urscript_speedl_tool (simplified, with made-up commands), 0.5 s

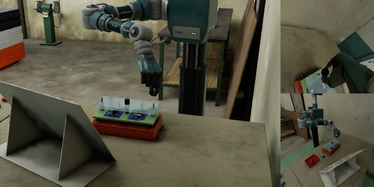R 48 451 1166, -1 100 -1, 32 0 -95, 13, tips 15 27 124, 15 65 125, 7 45 63, -10 42 56, -22 41 51. Base. Camera 624, 0 37 93, 100 0 0

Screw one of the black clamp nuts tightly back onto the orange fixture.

speedl(in_tool([0.001, -0.002, 0.056, 0.00, 0.00, 0.00]), a=5)
rq_move(255)
set_thumb([0.000, 0.000, 0.000])
set_index([0.000, 0.000, 0.000])
set_middle([0.000, 0.000, 0.000])
set_ring([0.000, 0.000, 0.000])
set_little([0.000, 0.000, 0.000])
set_base([0.000, 0.000, 0.000])
